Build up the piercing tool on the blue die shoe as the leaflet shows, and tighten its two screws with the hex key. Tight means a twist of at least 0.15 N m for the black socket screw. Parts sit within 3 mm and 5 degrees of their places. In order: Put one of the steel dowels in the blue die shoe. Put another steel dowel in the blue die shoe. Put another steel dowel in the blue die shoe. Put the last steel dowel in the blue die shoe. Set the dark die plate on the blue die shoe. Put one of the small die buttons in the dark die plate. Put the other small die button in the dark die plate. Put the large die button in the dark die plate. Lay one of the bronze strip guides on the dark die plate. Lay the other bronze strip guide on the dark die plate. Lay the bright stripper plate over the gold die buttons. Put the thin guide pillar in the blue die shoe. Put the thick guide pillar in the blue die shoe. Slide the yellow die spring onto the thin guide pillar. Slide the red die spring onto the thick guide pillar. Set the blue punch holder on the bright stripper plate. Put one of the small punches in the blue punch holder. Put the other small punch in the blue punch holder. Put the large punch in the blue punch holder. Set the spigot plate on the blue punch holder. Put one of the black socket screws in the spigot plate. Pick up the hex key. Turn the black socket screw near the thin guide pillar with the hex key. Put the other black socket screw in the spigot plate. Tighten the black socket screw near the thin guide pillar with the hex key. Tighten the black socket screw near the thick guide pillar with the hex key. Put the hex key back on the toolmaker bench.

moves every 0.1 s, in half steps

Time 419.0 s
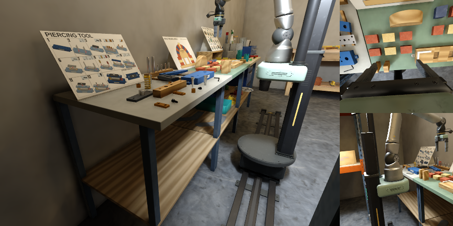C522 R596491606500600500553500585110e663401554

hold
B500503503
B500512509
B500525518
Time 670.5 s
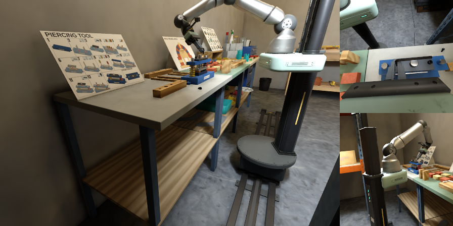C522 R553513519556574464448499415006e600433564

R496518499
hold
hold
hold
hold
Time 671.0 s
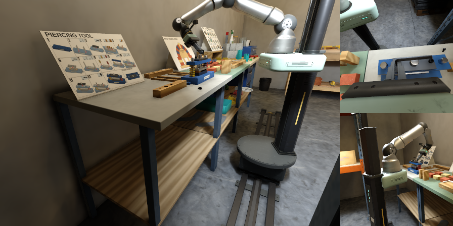C522 R553515519560571463447500415006e598437564

hold
hold
R500508500500500498500
R500516498
R500518498
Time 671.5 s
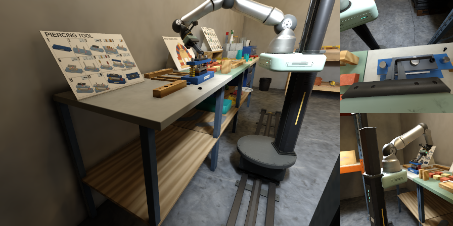C522 R553517519560571463447500415006e597438564

R500512500500498500500
R500506500
hold
hold
hold
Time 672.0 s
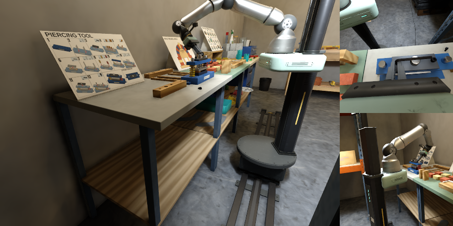C522 R553519519561571463448500415006e596439564

R500504500
R500506500
hold
hold
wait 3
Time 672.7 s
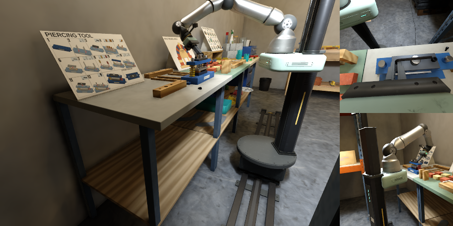C522 R553519519561571463448500415006e596440564

R500500500500500500511
hold
hold
hold
R495500503
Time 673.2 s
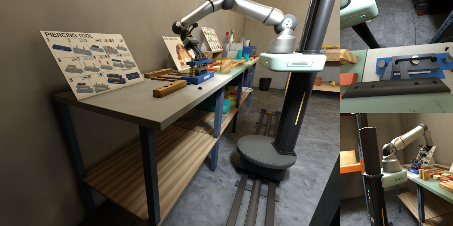C522 R553519519561571463448500415017e596440564

R486498510
R477498515
R477498515
R484498510
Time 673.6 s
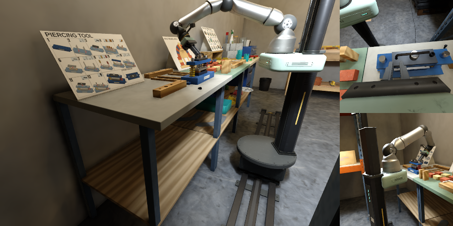C522 R549519521561571463448500415017e595443563

R493498505
hold
hold
hold
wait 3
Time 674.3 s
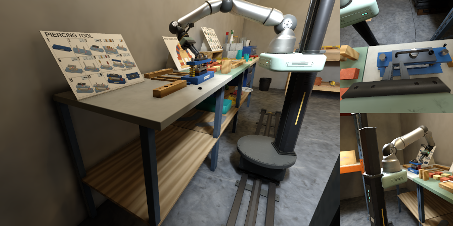C522 R548519522561571463448500415017e594444563

R500476498506506499500
R502454498516514501500
R505456497528524503500
R505472495538536502500
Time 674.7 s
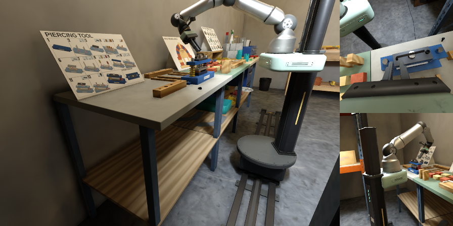C522 R549511522555577467436513424017e598435562

R505488493542542505500
R507498493539544507500
R507504495537548506500
R505504495537548508500
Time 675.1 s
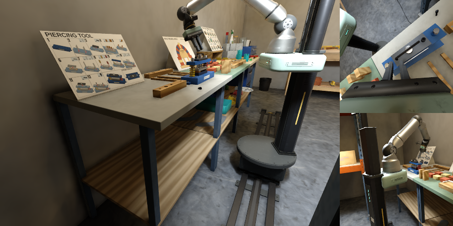C522 R550511520541588475414528458017e605422556

R505504495535548510500
R507504495533550509500
R507504495531552511500
R505504493528552513500
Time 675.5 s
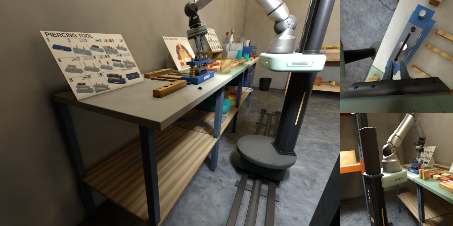C522 R551512519527595484404527496017e612412548

R505502495526552514500
R505502497524552516500
R507502495521554518500
R505502495517552519500
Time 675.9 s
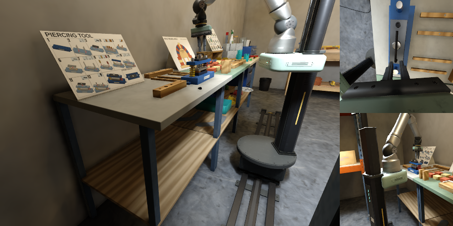C522 R553512518510599494409512539017e620404540

R505502495514544516500
R505500497510532512500
R500500498505518507500
hold
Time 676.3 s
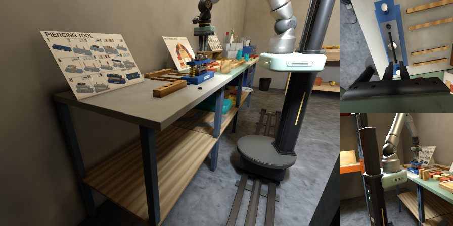C522 R553512517500600500421500561017e625401535

hold
hold
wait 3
R502510500498488502500
R502520500497478504500
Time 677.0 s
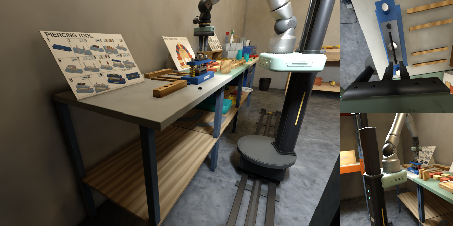C522 R553513517499600500420500560017e624401535

R500526500497484504500
R500528500
R500518500
hold
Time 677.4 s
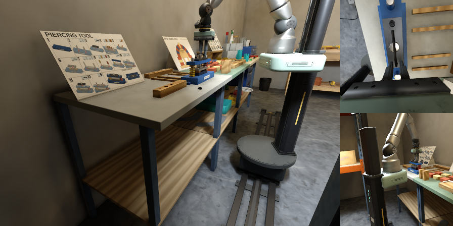C522 R553519518498600498415499553017e622402536

hold
R500500500500500500494
hold
hold
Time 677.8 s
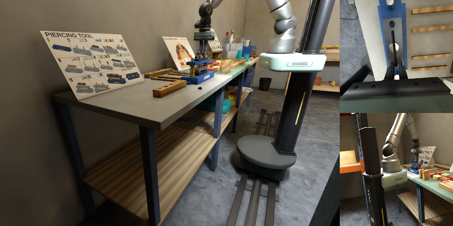C522 R553519518498600498415499553011e622402536

R500500500500500500497
hold
R500500500500500500497
hold
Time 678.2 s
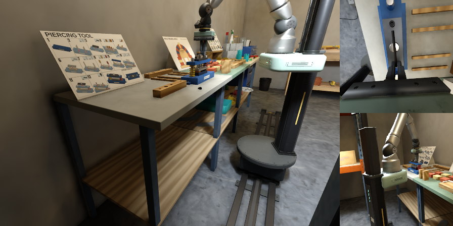C522 R553519518498600498415499553006e622402536

hold
R500500500500500500504
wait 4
R500474500
R497450493
R480438464
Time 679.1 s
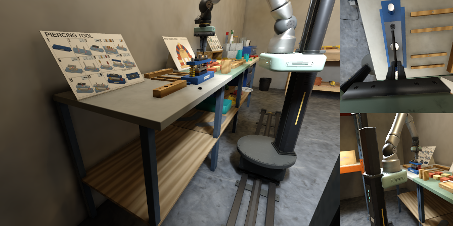C522 R553511516498600498415499553006e625400536

R456444432502502498500
R442472409503502496500
R439502403503502496500
R453524425
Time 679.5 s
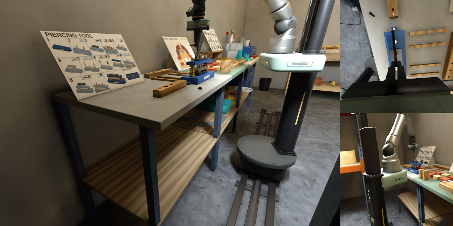C522 R540507497500600500416500554006e617407527

R473530455500502500500
R487520482
hold
hold
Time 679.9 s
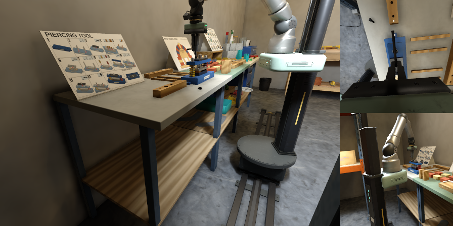C522 R538511493500600500416500555006e613412524

hold
hold
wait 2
R502504502503516496500
R501506506507532493500
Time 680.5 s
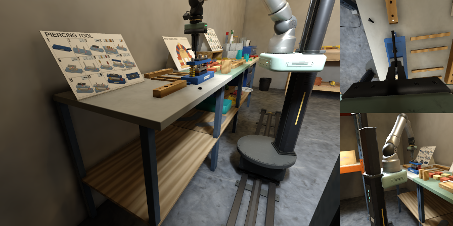C522 R538511493500600500417500556006e613412523

R501508506509538493500
R501508504507534495500
R502508502505520497500
R500508502502510500500
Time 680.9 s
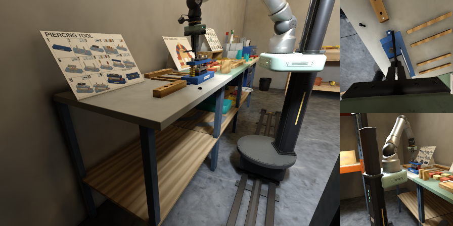C522 R538512494506600505434500575006e611415520

R502506500504520511500
R504504501507534521500
R506504503500540524500
R503504505490542523500
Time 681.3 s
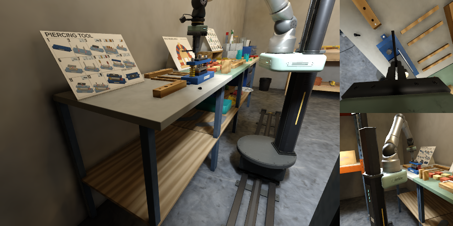C522 R539513494496600508450491586006e616410517

R503504507480544513500
R501504508475544504500
R497504508477544492500
R495504505483544481500
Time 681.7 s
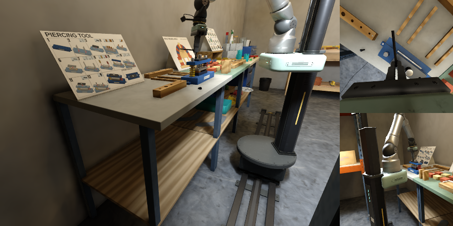C522 R539513496491599494486505599006e618408521

R495506505494542475500
R495506503504542476500
R496506499515544482500
R499506496524544490500
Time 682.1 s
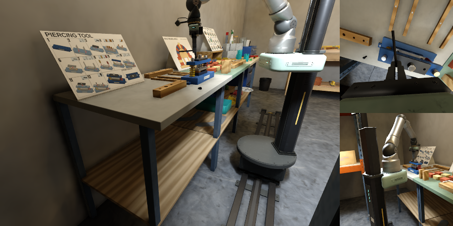C522 R538513497506600496521502598006e613413518

R503506496522542504500
R504504499516542515500
R506504501505544517500
R504504503496544513500
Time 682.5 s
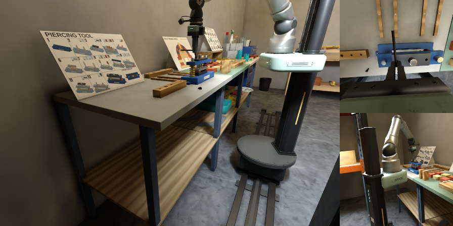C522 R538513496499600507552495585006e617412511

R503506505493544507500
R501508504492542499500
R501508504496526497500
hold
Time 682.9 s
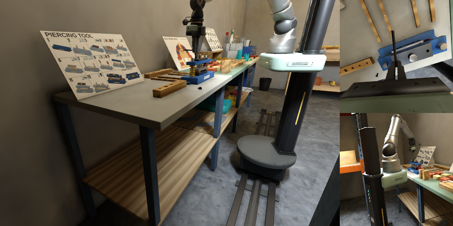C522 R539513497498600502573500569006e618411511

hold
R500500500500490498500
R500494500500478498500
R498492498500462500500
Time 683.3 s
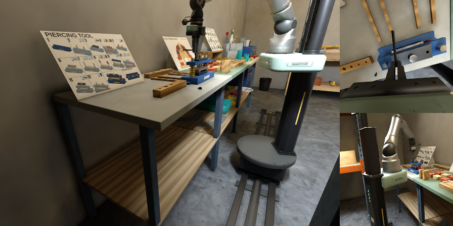C522 R539513497499600502568499573006e618411512

R499494496500446500500
R499498496500442500500
R499498494500442500500
R499498494500440500500e496500510
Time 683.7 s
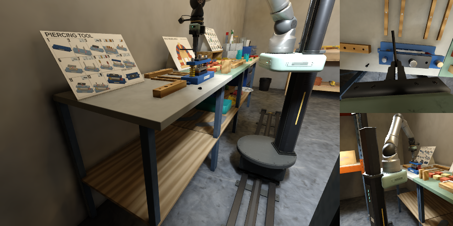C522 R539512496498600501531499595006e617410515

R499498496498440498500
R499498496500442498500
R499498496500442500500
R501500494500442500500
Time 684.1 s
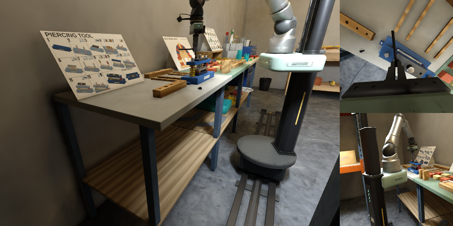C522 R538511495499600500492500600006e616411518

R499498496498442500500
R499498496498440500500
R499498496500440502500
R499498494500442502500
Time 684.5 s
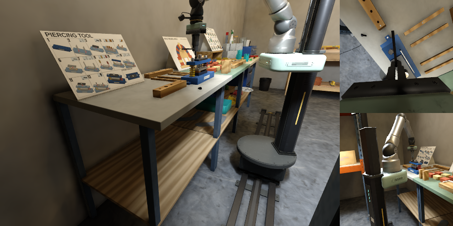C522 R538511494499600499448500585006e615411522

R499498494500444500500
R499500496500452500500
R498500498500466502500
R500498498500482502500
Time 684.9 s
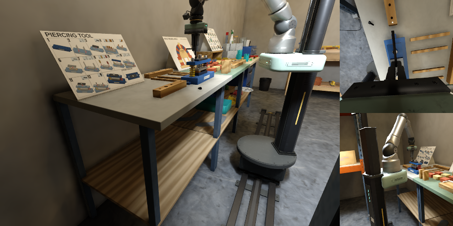C522 R538511492499600498418500557006e613411524

hold
R500500500
hold
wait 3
R501502504507504495500
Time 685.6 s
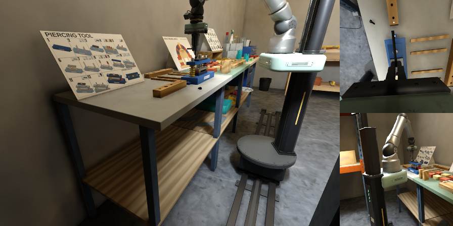C522 R538511492498600498416500555006e614411525

R503506507512510490500
R503508507514512488500
R503508507514512490500
R503508505509506495500
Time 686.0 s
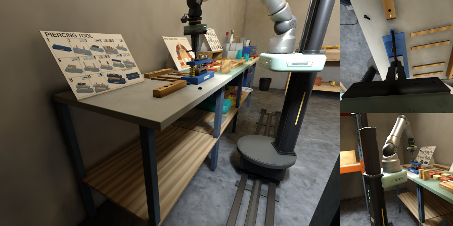C522 R538512494506599508421500562006e611415520

R502510502504504501500
R502506500502518511500
R502504500502534523500
R504504503494542525500
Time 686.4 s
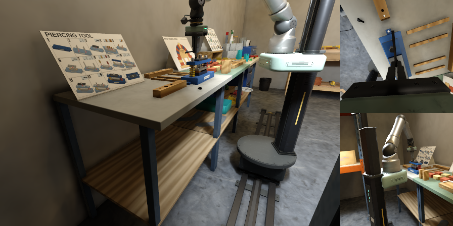C522 R539513494502599510428494569006e614413518

R501502504485544520500
R499502506476544508500
R499498506474542498500
R497498506480542487500
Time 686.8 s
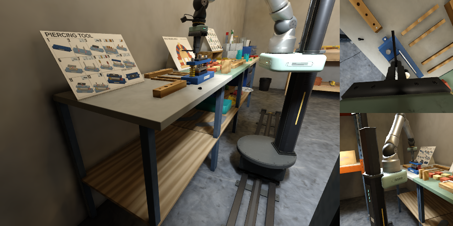C522 R539514495492600498456499590006e617408523

R495500505489544478500
R493500503500544476500
R494502501510542477500
R496502499520542487500
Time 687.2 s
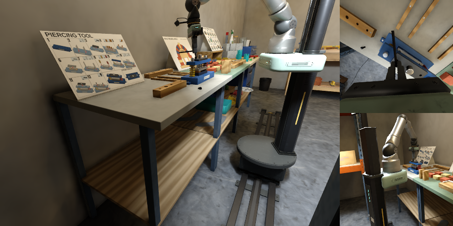C522 R538514496509599494493507600006e611415521

R498502500525542496500
R500500500521544509500
R502500500513544518500
R502500502501542518500
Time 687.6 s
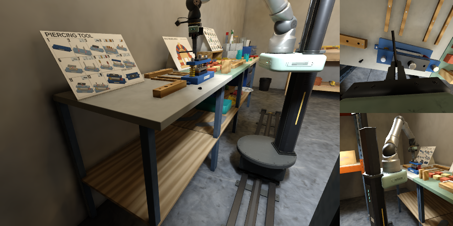C522 R538514496504600506527493596006e614414513

R501500504494542513500
R501500504491544505500
R499500504494540499500
R499502504496524497500
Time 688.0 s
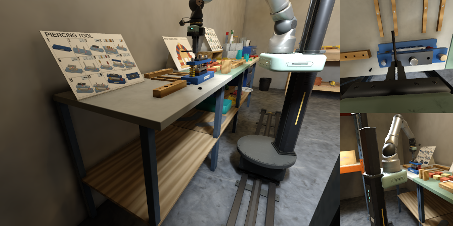C522 R539514496500600500553500585006e616412514

hold
hold
R500502502502500500513
hold
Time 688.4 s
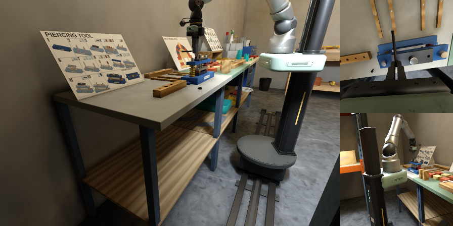C522 R539514496501600499559500580006e616412514

hold
hold
R500496498
R498478498
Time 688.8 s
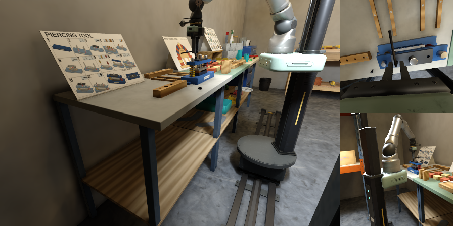C522 R539514497501600500559500581019e616412513

R499460492500502500500
R502462454504516503500
R500478413510530504500
R502502387512538504500
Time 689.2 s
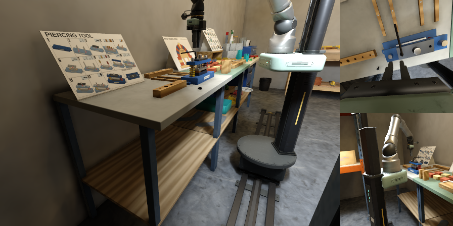C522 R539507487500600503568498573019e619412508

R501516385511540506500
R500526387509540508500
R502538387509538508500
R502558399509534508500
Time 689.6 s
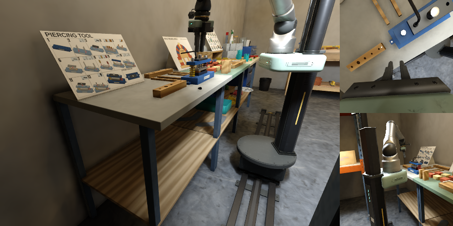C522 R539512461497599511587497548019e618424490

R500578413507530507500
R501596435505522507500
R501604460503514507500
R499588480
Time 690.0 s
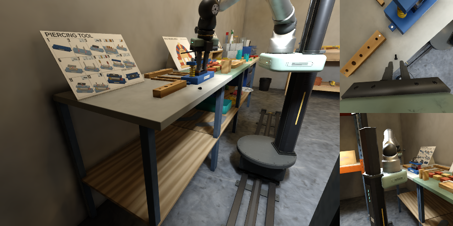C522 R540532446495598517595499532019e616441478

R499562492500502502500
R500532498
hold
R500500500498500500500
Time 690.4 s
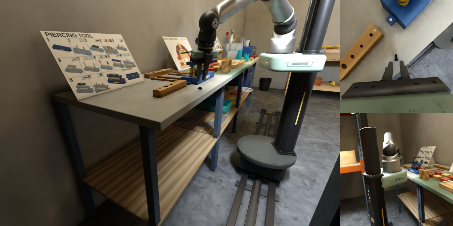C522 R539541445494598517595500531019e615446476

hold
hold
hold
hold
R500514500500500500504
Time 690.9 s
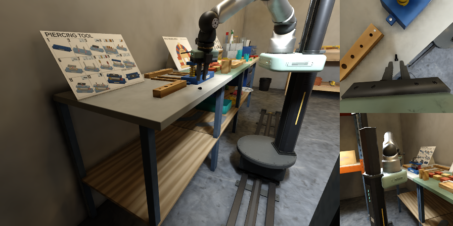C522 R539541445494599516595500531019e615446476

R500530500
R500542500
R500544500
R500534500
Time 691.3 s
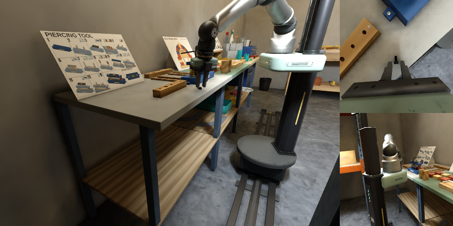C522 R540549445495598516595500531023e613451475

R500522500
R500510500
hold
hold
R500500500500502500478
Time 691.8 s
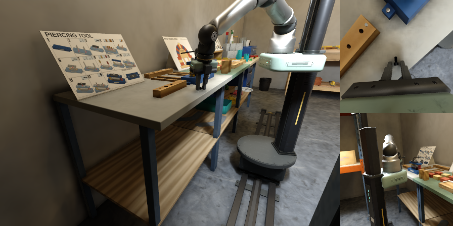C522 R539552445495599516595500531023e613453475

hold
hold
hold
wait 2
R500476500500500500504
